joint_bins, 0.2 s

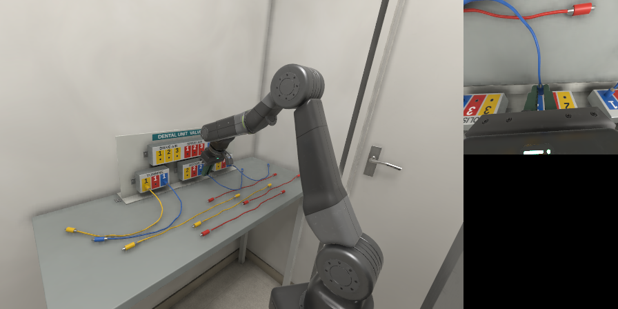R joints -32 35 76 3 44 -6, 612 282 918, 33 25 -91, -60 80 1, 11. Torso joints 345. Base. Camera -254 387 1298, 92 -23 -31, -22 -97 8

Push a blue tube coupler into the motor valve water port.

129 132 126 122 125 141 1 128 128 128 128
